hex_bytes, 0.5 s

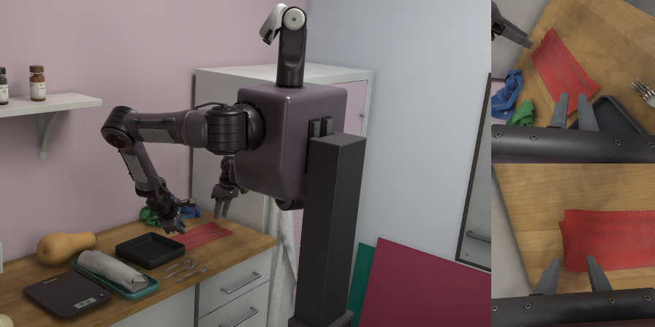R -52 765 1941, -16 99 7, -60 -4 -80, 39. L -176 739 1725, 30 73 62, 6 63 -77, 14. Base. Camera 1708, 2 27 96, 100 -6 0

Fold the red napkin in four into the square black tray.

7E77F78147D183B89A9EB800800800800800800DFF800800800
